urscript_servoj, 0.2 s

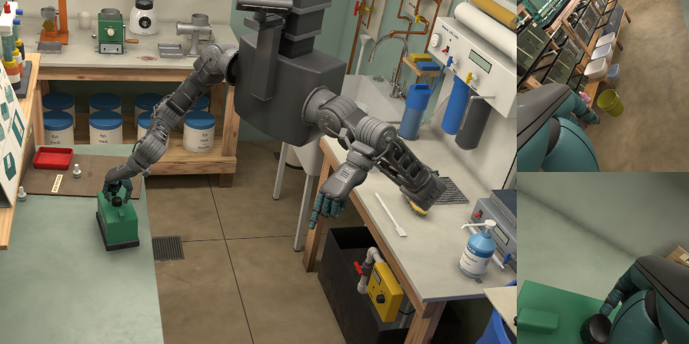R joints 12 34 -35 117 -2 -102 81, 465 -252 142, 0 -1 -100, 69 -72 0, 21, tips 15 22 124, 15 73 125, 7 44 74, -10 40 66. L joints -11 72 50 117 80 -96 13, 407 498 503, 0 0 -100, -100 0 0, 72, tips 15 12 123, 16 -105 124, 6 -44 74, -10 -40 66. Torso joints 630. Base. Camera 1422 1078 1342, -66 -52 -54, -68 73 12
servoj([0.2035, 0.5954, -0.6062, 2.0499, -0.0409, -1.7745, 1.4208]) # right
rq_move(198) # right
set_thumb([0.015, 0.022, 0.124]) # right
set_index([0.015, 0.073, 0.125]) # right
set_middle([0.007, 0.044, 0.074]) # right
set_ring([-0.010, 0.040, 0.066]) # right
servoj([-0.1950, 1.2561, 0.8774, 2.0504, 1.3911, -1.6764, 0.2305]) # left
rq_move(64) # left
set_thumb([0.015, 0.012, 0.123]) # left
set_index([0.016, -0.105, 0.124]) # left
set_middle([0.006, -0.044, 0.074]) # left
set_ring([-0.010, -0.040, 0.066]) # left
set_torso([0.630])
set_base([0.000, 0.000, 0.0000])

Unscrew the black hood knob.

servoj([0.2010, 0.6021, -0.6061, 2.0541, -0.0354, -1.7629, 1.4106]) # right
rq_move(212) # right
set_thumb([0.015, 0.025, 0.124]) # right
set_index([0.015, 0.070, 0.125]) # right
set_middle([0.007, 0.044, 0.073]) # right
set_index([0.016, -0.106, 0.124]) # left
set_ring([-0.010, -0.040, 0.067]) # left
